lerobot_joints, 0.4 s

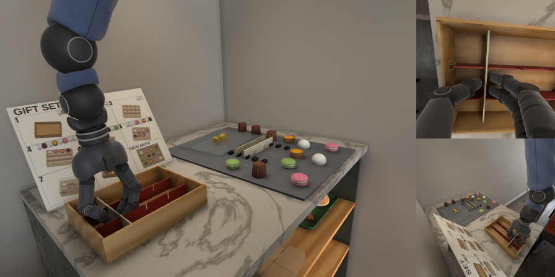R joints -25 130 -27 124 -31 6 -88, 428 -656 896, -6 -4 -100, -83 -55 7, 15, tips 0 -20 177, 15 18 178, -15 18 178. Torso joints 727. Base. Camera 308 -107 1225, -18 -94 -30, -98 21 -6
{"j1.pos": -24.5, "j2.pos": 129.6, "j3.pos": -26.5, "j4.pos": 123.6, "j5.pos": -30.7, "j6.pos": 5.9, "j7.pos": -87.6, "grip.pos": 10, "thumb_x.pos": 0.0, "thumb_y.pos": -19.7, "thumb_z.pos": 176.8, "index_x.pos": 15.2, "index_y.pos": 18.4, "index_z.pos": 177.6, "middle_x.pos": -15.2, "middle_y.pos": 18.1, "middle_z.pos": 178.3, "t1.pos": 727.3, "forward.pos": 0.0, "left.pos": 0.0, "turn_left.pos": 0.0}

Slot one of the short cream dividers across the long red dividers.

{"j1.pos": -14.6, "j2.pos": 132.5, "j3.pos": -37.3, "j4.pos": 125.8, "j5.pos": -29.1, "j6.pos": 9.0, "j7.pos": -89.2, "grip.pos": 10, "thumb_x.pos": 0.0, "thumb_y.pos": -19.5, "thumb_z.pos": 176.9, "index_x.pos": 15.2, "index_y.pos": 18.6, "index_z.pos": 177.6, "middle_x.pos": -15.2, "middle_y.pos": 18.0, "middle_z.pos": 178.4, "t1.pos": 727.2, "forward.pos": 0.0, "left.pos": 0.0, "turn_left.pos": 0.0}
